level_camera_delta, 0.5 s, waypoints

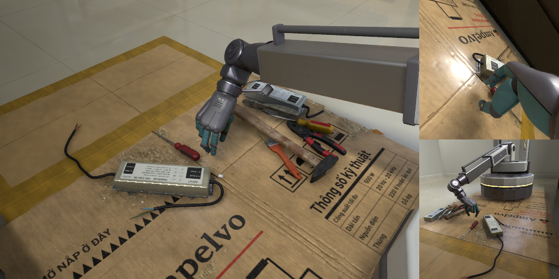R 17 598 624, -6 100 3, -55 -1 -83, 40, tips 15 19 121, 23 74 123, 7 75 123, -9 31 79, -18 32 70. Camera 655, 0 68 73, 100 0 0

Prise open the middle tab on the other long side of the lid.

R485476503494588497502t500499500i500502500m500501500r500500499l500500500
